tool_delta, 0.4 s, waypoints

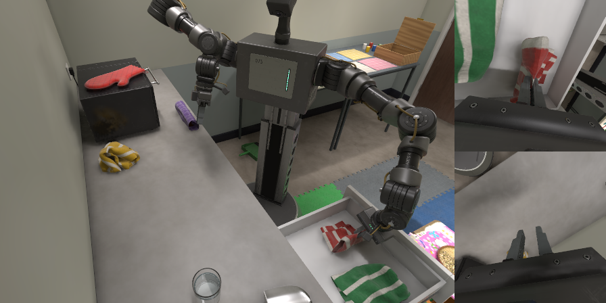R -109 578 921, -17 94 -29, 20 -26 -95, 24. L 489 856 585, -15 94 31, -41 -34 85, 4. Camera 1739, 0 63 78, 100 0 0

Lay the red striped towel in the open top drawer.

R500500500500500500500 L500445521500500500501
